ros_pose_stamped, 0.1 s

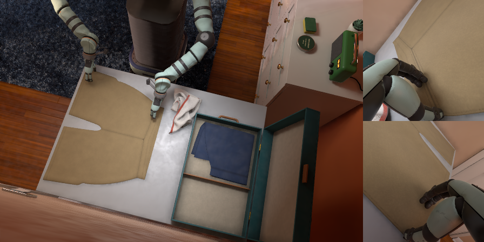R 597 -204 13, 1 0 -100, 100 -1 1, 49, tips 13 8 105, 17 70 105, 3 70 105. L 704 183 14, 1 0 -100, -100 1 -1, 50, tips 13 -8 105, 17 -70 106, 3 -71 105. Base. Camera 1223 361 1495, -32 -2 -95, -25 97 7
right_pose: {position: {x: 0.5968, y: -0.2035, z: 0.0131}, orientation: {x: 0.710, y: 0.704, z: 0.004, w: 0.004}}
right_gripper: {position: 0.0494}
right_thumb: {thumb_x: 0.0127, thumb_y: 0.0083, thumb_z: 0.1046}
right_index: {index_x: 0.0175, index_y: 0.0703, index_z: 0.1055}
right_middle: {middle_x: 0.0034, middle_y: 0.0702, middle_z: 0.1049}
left_pose: {position: {x: 0.7041, y: 0.1832, z: 0.0139}, orientation: {x: -0.704, y: 0.710, z: -0.003, w: 0.002}}
left_gripper: {position: 0.0501}
left_thumb: {thumb_x: 0.0128, thumb_y: -0.0081, thumb_z: 0.1046}
left_index: {index_x: 0.0174, index_y: -0.0704, index_z: 0.1059}
left_middle: {middle_x: 0.0033, middle_y: -0.0711, middle_z: 0.1049}
base: {forward: 0.0000, left: 0.0000, turn_left: 0.000}

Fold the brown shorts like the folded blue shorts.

right_pose: {position: {x: 0.5968, y: -0.2036, z: 0.0097}, orientation: {x: 0.710, y: 0.704, z: 0.000, w: -0.001}}
right_gripper: {position: 0.0169}
right_thumb: {thumb_x: 0.0147, thumb_y: 0.0353, thumb_z: 0.0996}
right_index: {index_x: 0.0175, index_y: 0.0533, index_z: 0.1035}
right_middle: {middle_x: 0.0034, middle_y: 0.0612, middle_z: 0.1039}
left_pose: {position: {x: 0.7042, y: 0.1833, z: 0.0105}, orientation: {x: -0.704, y: 0.710, z: 0.000, w: -0.001}}
left_gripper: {position: 0.0212}
left_thumb: {thumb_x: 0.0148, thumb_y: -0.0331, thumb_z: 0.1006}
left_index: {index_x: 0.0174, index_y: -0.0544, index_z: 0.1040}
left_middle: {middle_x: 0.0033, middle_y: -0.0631, middle_z: 0.1039}
base: {forward: -0.0001, left: 0.0000, turn_left: 0.000}
